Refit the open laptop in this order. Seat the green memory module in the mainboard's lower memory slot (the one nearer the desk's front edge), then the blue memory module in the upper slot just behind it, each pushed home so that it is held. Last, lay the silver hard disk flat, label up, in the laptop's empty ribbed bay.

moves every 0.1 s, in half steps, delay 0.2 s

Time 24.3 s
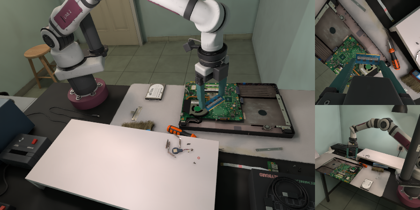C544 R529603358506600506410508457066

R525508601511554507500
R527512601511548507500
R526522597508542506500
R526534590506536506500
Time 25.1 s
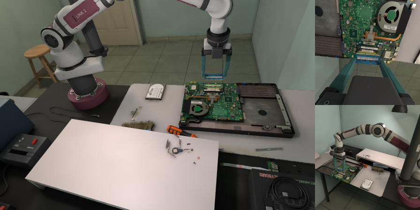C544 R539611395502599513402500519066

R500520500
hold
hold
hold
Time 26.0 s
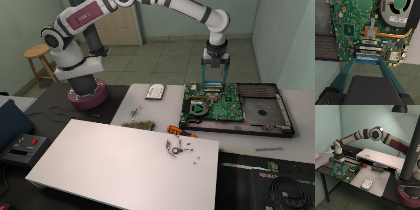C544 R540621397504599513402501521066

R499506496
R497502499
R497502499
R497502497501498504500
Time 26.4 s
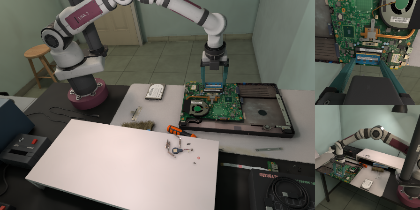C544 R540622397507599513403504522066

R497502497502498506500
R499500498502498506500
R499500498
hold
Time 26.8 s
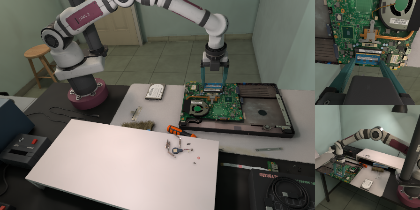C544 R539622396503599514402500521066

R502500499
R504500499
hold
R500500500
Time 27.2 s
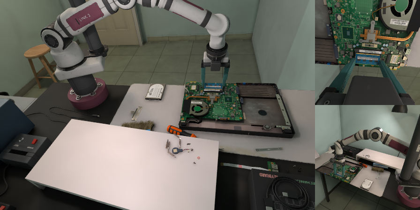C544 R539623396503599514402500521066

hold
R497500499
hold
hold
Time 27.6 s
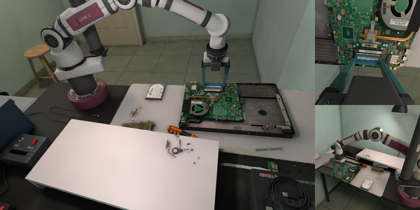C544 R539623396503599514402500521066

R500500500
R502500499
hold
R499500498
R499502496
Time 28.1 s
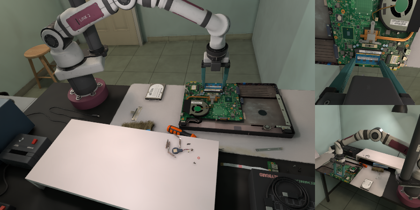C544 R539623396503599514402500521066

R499502496
R499500496
hold
hold
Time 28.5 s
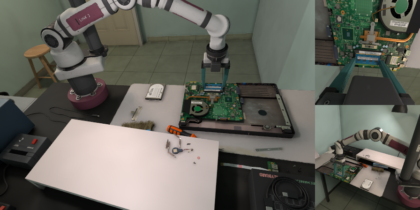C544 R539623395503599514402500521066

R500500500
hold
R500500500498500501510
R500500500500500500508
R500500500500500500500
hold
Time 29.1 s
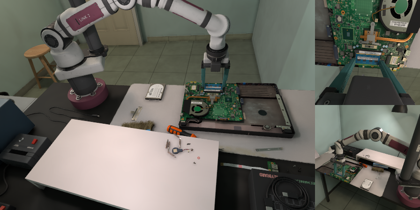C544 R539623395503599513402500521070

R500498500
R500494500
R500492500496500501500
R499494498489500504500
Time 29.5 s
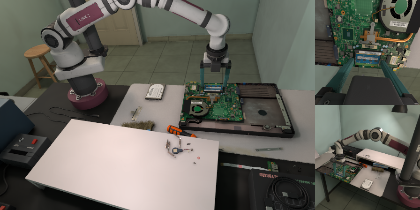C544 R539622395503599513402500521074

R501498497484500503500
R501500497482502503500
R501498497486502502500
R499498498492500502500
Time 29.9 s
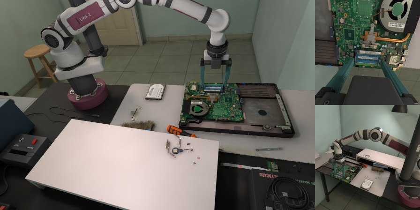C544 R539622394501600503402500521074

hold
hold
R500502500500500500462
R500504500
R500506500
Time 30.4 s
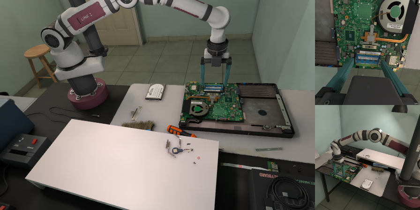C544 R539621394500600500402500521074

R498506501
R500508500
R500508500
R500508500
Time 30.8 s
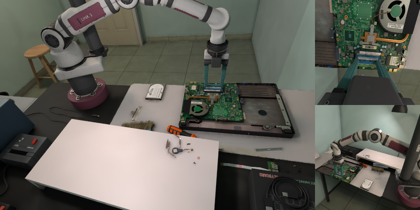C544 R539622394500600500402500521036

R500508500
R500508500
R500508500
hold
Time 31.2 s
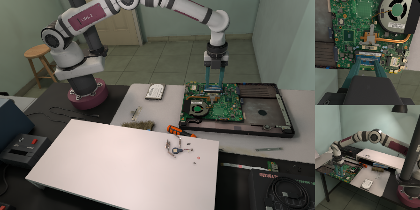C544 R539624394500600500402500521036

R500506500
R500500500
R500494500
R500486500
R500480500
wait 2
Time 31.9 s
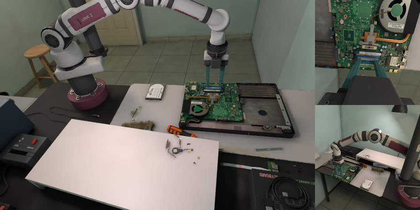C544 R539622394500600500402500521036

hold
R497486499498500501540
R492472500496500501540
R468468504492500502540
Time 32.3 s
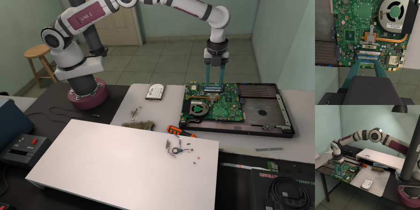C544 R539620394500600499402500521038

R441472506487500504527
R416480507478500505500
R400490508471500507500
R404498507471500509500
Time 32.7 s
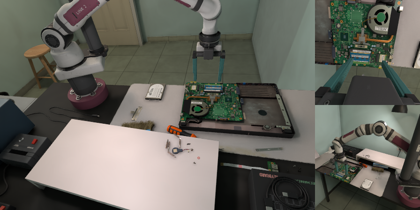C544 R528614395498599490402501521080

R440500504481500508500
R477500501
hold
R498500501
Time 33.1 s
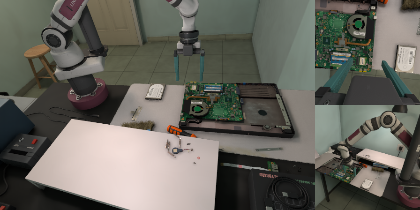C544 R515614396495597476402500521080

hold
R498500501
R492500500498502501500
R484502503
R488502502498500501500
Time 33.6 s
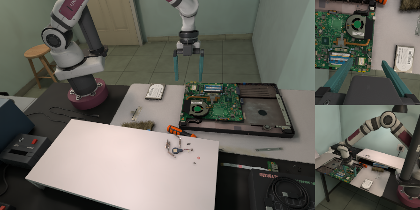C544 R514614396494597475402500522080

R496500501
hold
hold
R492500500498500501500
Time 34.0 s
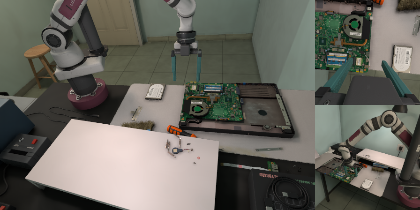C544 R512614396494597475402500522080

R484500501
R487500500498500501500
hold
hold
hold
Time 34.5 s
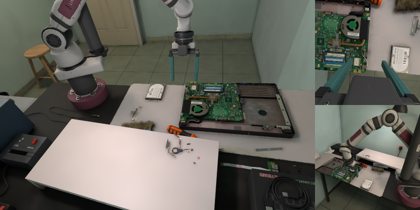C544 R510614396494596473402500522080

R488502502498500501500
R484502503
R492500502498500501500
hold
hold
